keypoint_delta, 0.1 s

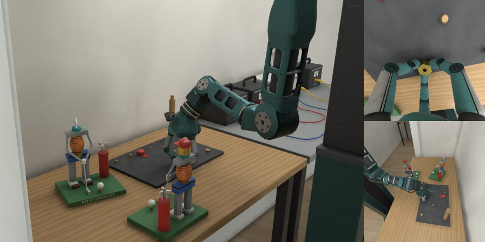R 18 579 1235, 0 100 0, 100 0 9, 24, tips 0 -20 152, 18 10 151, -18 10 152. Camera 606, 1 34 94, 100 -2 0

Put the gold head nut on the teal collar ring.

R500495500514500501486500499t500506497i492496496m509495496
